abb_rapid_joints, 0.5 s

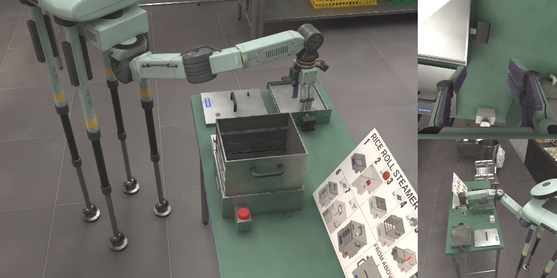R joints 2 112 -94 66 -69 95 3, 748 325 163, 0 -1 -100, 87 -49 0, 70. Torso joints 618. Base. Camera 1440 -833 1125, -53 54 -65, 72 69 -1
MoveAbsJ [2.5,111.6,-94.3,66.5,-68.5,95.4,3.4], vmax, fine, tool0;
g_MoveTo 69.9;
Set_torso [617.7];
Set_base [0.0,0.0,0.0];

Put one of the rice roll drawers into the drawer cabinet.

MoveAbsJ [-8.2,106.7,-98.9,55.0,-71.4,92.6,10.7], vmax, fine, tool0;
Set_base [0.1,-0.2,0.0];
